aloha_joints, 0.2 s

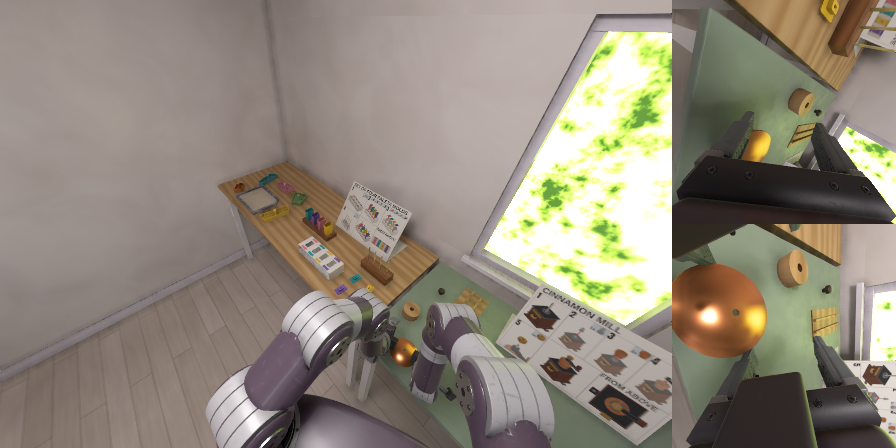R joints -18 68 39 86 23 -61 -75, 474 -135 966, 74 -11 -67, 63 -24 74, 80. L joints -26 61 58 57 7 -44 -83, 506 -4 964, 70 -25 -67, 67 -9 74, 80. Torso joints 986. Base. Camera 22 31 1871, 71 28 -65, 37 -93 0
[-0.446, 1.060, 1.007, 0.991, 0.117, -0.760, -1.446, 0.86, -0.310, 1.193, 0.686, 1.496, 0.393, -1.057, -1.308, 0.85, 0.986, 0.000, 0.000, 0.000]

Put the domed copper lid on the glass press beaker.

[-0.465, 0.944, 1.018, 1.061, 0.091, -0.735, -1.430, 0.86, -0.289, 1.074, 0.705, 1.595, 0.401, -1.065, -1.285, 0.86, 0.986, 0.000, 0.000, 0.000]
